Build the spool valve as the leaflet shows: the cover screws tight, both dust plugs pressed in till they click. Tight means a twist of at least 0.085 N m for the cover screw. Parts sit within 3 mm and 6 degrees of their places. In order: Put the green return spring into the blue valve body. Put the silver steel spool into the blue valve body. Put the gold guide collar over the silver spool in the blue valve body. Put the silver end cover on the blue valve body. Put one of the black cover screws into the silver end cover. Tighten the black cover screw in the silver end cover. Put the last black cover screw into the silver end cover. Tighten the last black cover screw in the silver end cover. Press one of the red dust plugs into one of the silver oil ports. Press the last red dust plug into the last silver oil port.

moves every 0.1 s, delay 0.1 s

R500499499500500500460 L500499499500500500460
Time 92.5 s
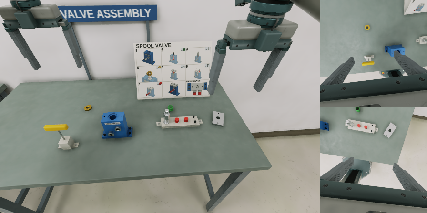C544 R552566336500600500599500510128e626537321 L413564365500600500599500510128e367533303

R496504504500500500460e498498501 L499507502500500500460e501499501
R491512512500500500460e497494501 L497519508500500500460e499497498
R483522522500500500468e493489503 L494534515500500500479e498496497
R476531531e488486506 L491547521e499498499
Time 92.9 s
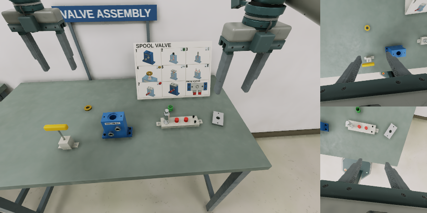C544 R549570340500600499599500510056e624535322 L412570368500600499599500510068e366532303

R472536537e483486510 L490555525501501500500e501509504
R471539540501501500500e477496516 L489559527e504520509
R471539541e473508521 L489559527501501500500e506528512
R471539541e471517523 L490559527501501500500e508530514
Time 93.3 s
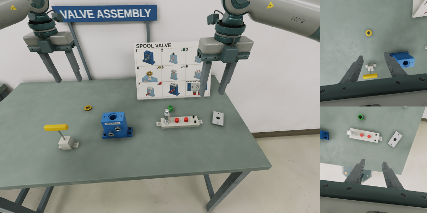C544 R539583353501600499600499510056e617533326 L408590377500600499600500509068e367536304

R471539541 L490559527501501500500e510531515
R471540541 L491560527e513530516
R471540540501501501500 L491559527501501500500
R470540540e477517514 L490559526e517536517
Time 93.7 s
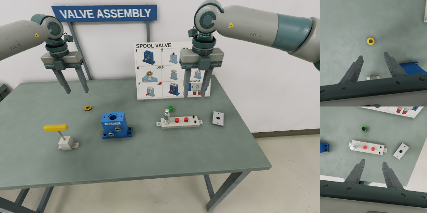C544 R529597367501600499600500509056e606539334 L405611387500600499600500508068e371546309

R471539540e462523520 L492552521
R470539541 L496544512
R470540540 L499529505
R471540539502501500500 L500514501
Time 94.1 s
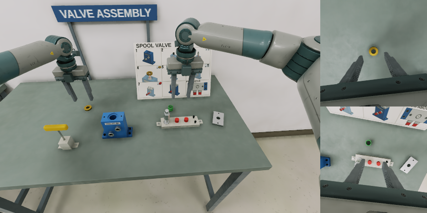C544 R519611381500600498600500509056e593547340 L402628392500600499600500508068e374556312

R478538530
R486534518
R494524508
hold
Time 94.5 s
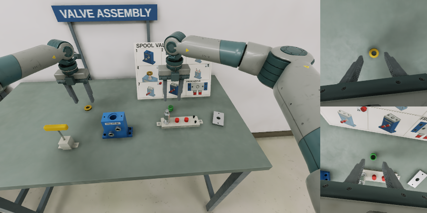C544 R513624390501600499600499508056e584554343 L402629393500600500600500508068e374557312

R500504500
hold
hold
R501499499
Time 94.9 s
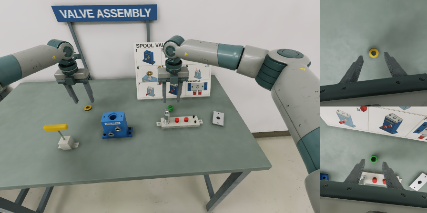C544 R513625390500600500600500508056e584555343 L402629393500600500600500508068e374557312

hold
hold
R502498498 L502498498
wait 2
R501498499
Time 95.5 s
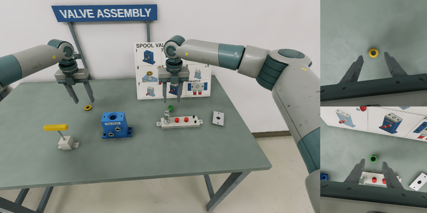C544 R513624390500600500600500508056e585554343 L403628393500600500600500508068e374556312

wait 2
R500509500
R499519501
R499525500
R499522500
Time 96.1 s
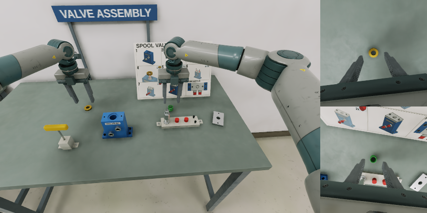C544 R513628390500600500600500508056e584557343 L403628393500600500600500508068e374556312

R500518500
R500515499
R501510499
hold
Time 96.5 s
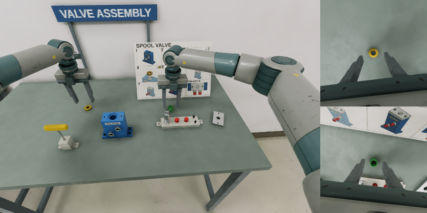C544 R512635390500600500600500508056e583561343 L403628393500600500600500508068e374556312

hold
hold
R500499499500500500463
hold
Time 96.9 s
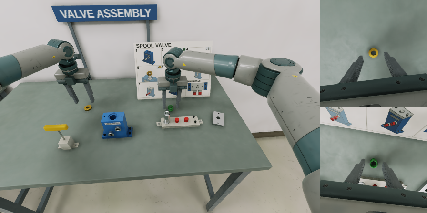C544 R512636390500600500600500508055e583561343 L403628393500600500600500508068e374556312

hold
R501499499
R501497499
R501486499
R499473498
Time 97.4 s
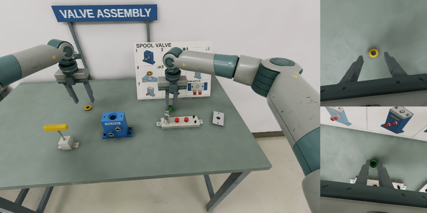C544 R512636390500600500600500508025e583560343 L403628393500600500600500508068e374556312

R490461492
R478456484
R463461476
R454469471
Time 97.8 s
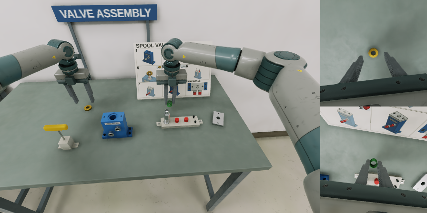C544 R508623387500600500600500508025e580553344 L403628393500600500600500508068e374556312

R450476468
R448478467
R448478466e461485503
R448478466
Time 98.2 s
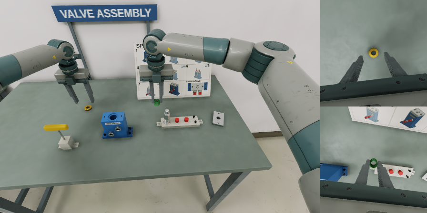C544 R490615377501600500600499508025e568548346 L403629393500600500600500508068e374556312

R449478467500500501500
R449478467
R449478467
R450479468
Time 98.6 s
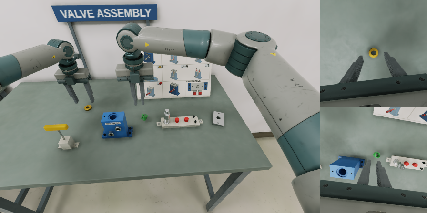C544 R472607366500600500600500508019e553543346 L403628393500600500600500508068e374556312

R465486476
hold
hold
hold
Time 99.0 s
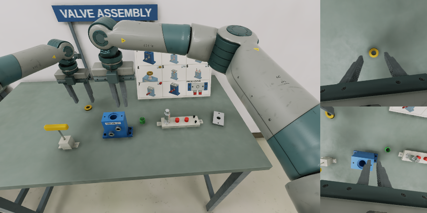C544 R461603359500600500600500508019e545540345 L403628393500600500600500508068e375556312

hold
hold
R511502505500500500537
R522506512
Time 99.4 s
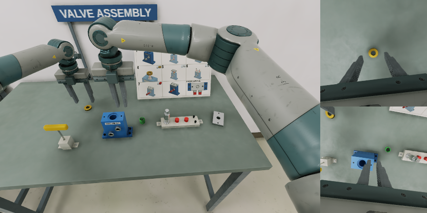C544 R461603359500600500600500508019e546541345 L403628393500600500600500508068e374556312

R535515519
R540525522
R536537520
R527545515
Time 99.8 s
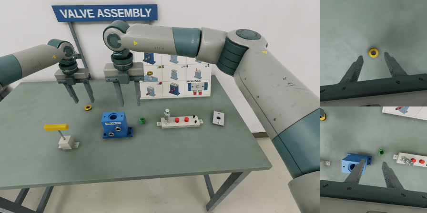C544 R472609365500600500600500508056e556546346 L403628393500600500600500508068e374556312

R515543508
R507535503
R503520500
hold
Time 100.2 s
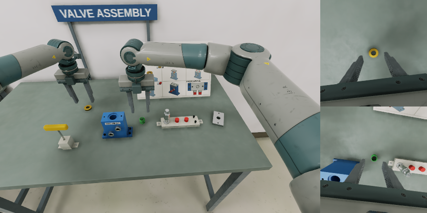C544 R477623368500600500600500508056e560554346 L403628393500600500600500508068e374556312

hold
hold
R501509498
R501519499
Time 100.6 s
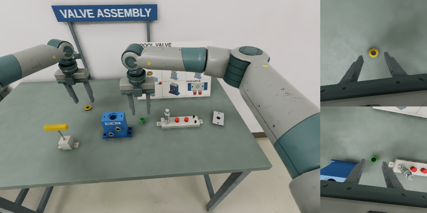C544 R477625369500600500600500508056e560554346 L403628393500600500600500508068e374556312

R502525499
R502522499
R502518499
R501515499
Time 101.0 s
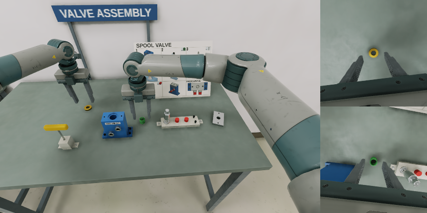C544 R477633368500600500600500508056e560559346 L403628393500600500600500508068e374556312

R501509499
hold
hold
hold
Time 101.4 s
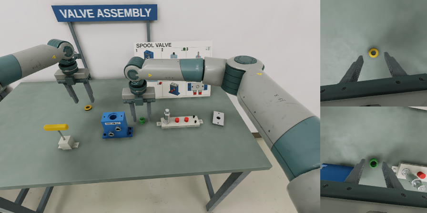C544 R477636368500600500600500508056e560561346 L403628393500600500600500508068e374556312

R501499499500500500463
hold
hold
hold
R501497499
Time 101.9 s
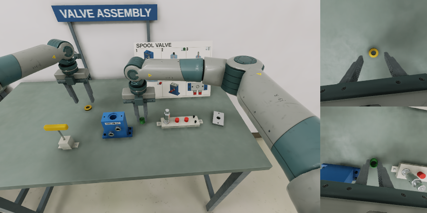C544 R477636368500600500600500508024e559561346 L403628393500600500600500508068e374556312

R501485499
R501470499
R499451498
R495440495
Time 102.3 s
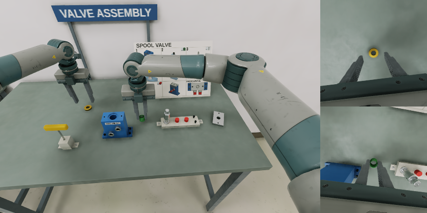C544 R477628368500600500600500508024e560556346 L403628393500600500600500508068e374556312

R487436490
R478439484
R467449477
R458459472
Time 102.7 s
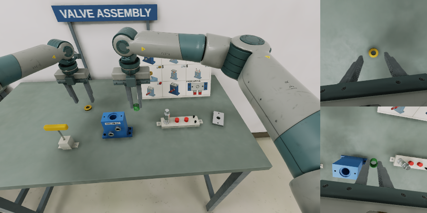C544 R470607364500600500600500508024e553544346 L403628393500600500600500508068e374556312

R450474468
R449487467
R462505474
R478516484
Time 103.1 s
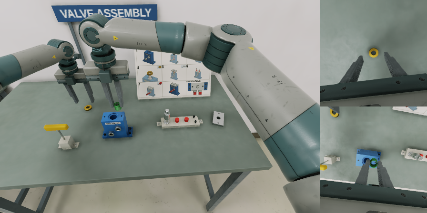C544 R454601354501600500600499508024e538540343 L403628393500600500600500508068e375556312

R493516493
R499509498
hold
hold
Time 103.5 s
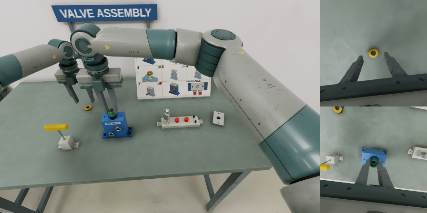C544 R451605352500600500600500508024e536542343 L403628393500600500600500508068e375556312

hold
hold
hold
R502501499
R501503498
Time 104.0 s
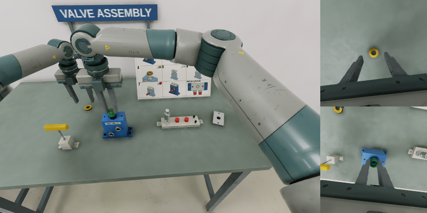C544 R451605352500600500600500508024e536543343 L403628393500600500600500508068e375556312

R501505498
R501505498
R501505499
R501505499
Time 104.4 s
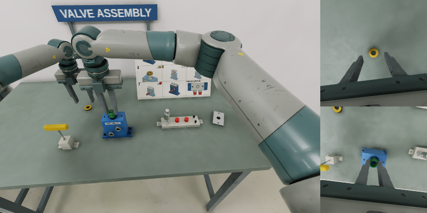C544 R451607352500600500600500508024e536544343 L403628393500600500600500508068e375556312

R501505499
R501505499
R501505499
R501505499
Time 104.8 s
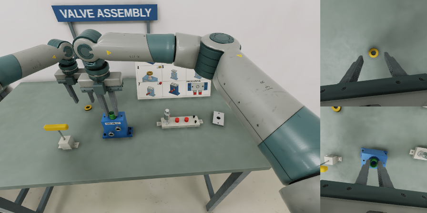C544 R451609352500600500600500508024e536545344 L403628393500600500600500508068e375556312

R501505499
R502504499
R502503499
hold
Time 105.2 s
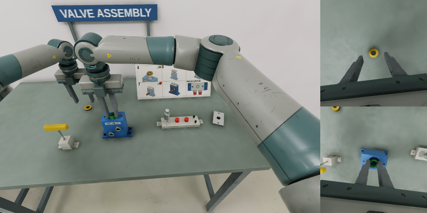C544 R451611352500600500600500508024e536546344 L403628393500600500600500508068e375556312

hold
hold
R501499499500500500514
R501499499500500500512
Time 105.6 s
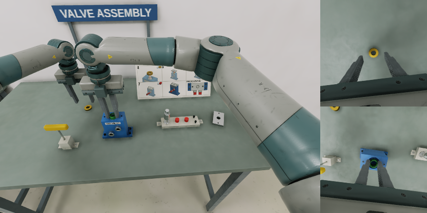C544 R451612352500600500600500508029e536546344 L403628393500600500600500508068e375556312

hold
hold
hold
hold
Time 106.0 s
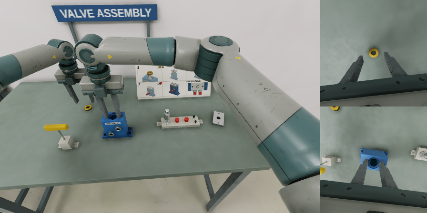C544 R451612352500600500600500508036e536546344 L403628393500600500600500508068e375556312

hold
R501485499500500500508
R505473499
R520469504
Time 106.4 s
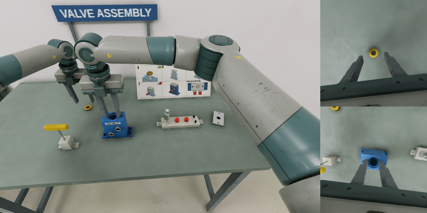C544 R452608352500600500600500508036e536544343 L403628393500600500600500508068e375556312

R539477508
R555489513
R562497516e558499505
R564502516500500500500
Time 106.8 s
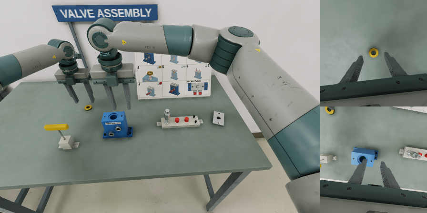C544 R467603356500600500600500508044e552541345 L403628393500600500600500508068e375556312

R564503515
R564503515
R565503515
R565503516500500500500
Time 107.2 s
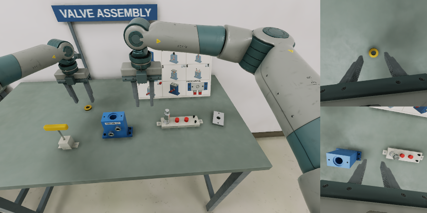C544 R489604362500600500600500508044e573542345 L403628393500600500600500508068e374556312

R561505514
R545512510
R527518505
R511516502
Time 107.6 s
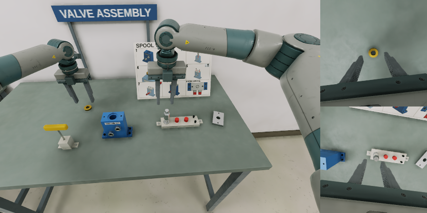C544 R505608366499600500600501508044e587546342 L402628393500600500600500508068e374556312

hold
hold
hold
R501499498
R501501498
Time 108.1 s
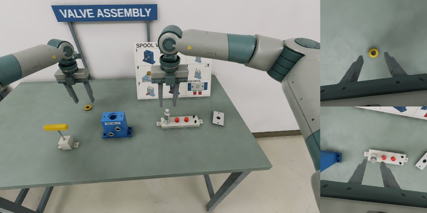C544 R507610367500600500600500508044e588547342 L403628393500600500600500508068e374556312

R500508499
R500516499
R500520498
R500519498
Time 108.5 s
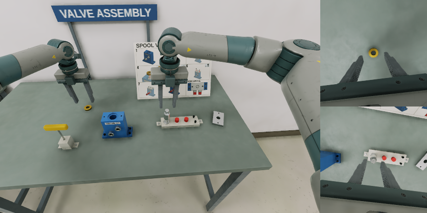C544 R506613367500600500600500508044e588550342 L403628393500600500600500508068e374556312

R501516499
R501514499
R501509499
R501504499500500500500
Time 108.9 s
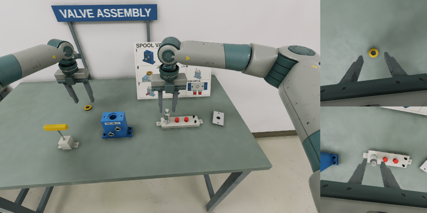C544 R506619366500600500600500508044e588553342 L403628393500600500600500508068e374556312

hold
hold
R500499499
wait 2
R500499499
hold
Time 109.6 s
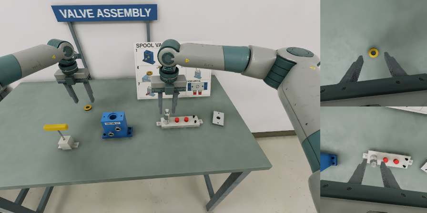C544 R506620367500600500600500508044e588553342 L403628393500600500600500508068e374556312

R500499499
hold
hold
R500499499500500500466
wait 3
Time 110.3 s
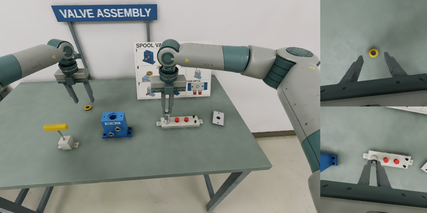C544 R506620367500600500600500508017e588553342 L403628393500600500600500508068e374556312

R501493499e499493500
R501481499e499488500
R495467498e493479501
R484456494e484478503
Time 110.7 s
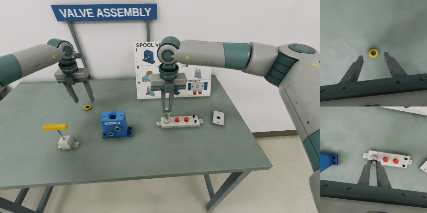C544 R506616366500600500600500508017e588549342 L403628393500600500600500508068e374556312

R470456491e469478506
R457462487e459480507
R449470486e451482507
R445475485e446485506
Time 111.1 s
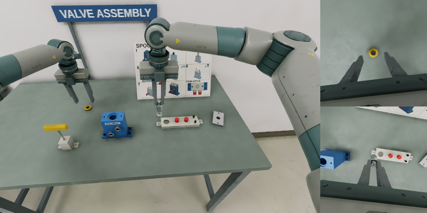C544 R493602363500600500600500508017e575541344 L403628393500600500600500508068e374556312

R444475484e446484503
R445476484
R445476484
R445476484
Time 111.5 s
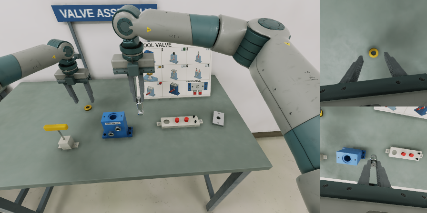C544 R473594358501600500600499508017e557535345 L403628393500600500600500508068e374556312

R445477484
R445479484
R455489487
R472504491
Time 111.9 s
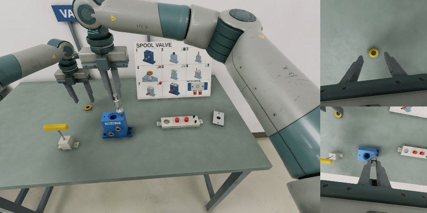C544 R454588353501600499600499508017e538531342 L403628393500600500600500508068e375556312

R488512496
R498511498
hold
hold
